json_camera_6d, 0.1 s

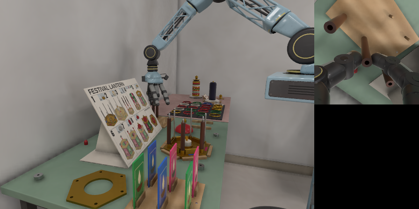R -22 -16 1185, 2 98 18, 43 16 -89, 11, tips 0 -19 175, 30 121 160, 0 16 178, -30 121 160. Camera 357, 0 -98 -21
{"arm": {"position": [-0.022, -0.016, 1.185], "rotation": [0.905, -0.096, 0.415, 0.425, 0.155, -0.892], "gripper": 0.011, "thumb": [0.000, -0.019, 0.175], "index": [0.030, 0.121, 0.160], "middle": [0.000, 0.016, 0.178], "ring": [-0.030, 0.121, 0.160]}}

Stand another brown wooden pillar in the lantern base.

{"arm": {"position": [-0.003, -0.044, 1.156], "rotation": [0.904, -0.095, 0.417, 0.427, 0.153, -0.891], "gripper": 0.000, "thumb": [0.000, -0.009, 0.171], "index": [0.030, 0.113, 0.166], "middle": [0.000, 0.000, 0.171], "ring": [-0.030, 0.113, 0.166]}}
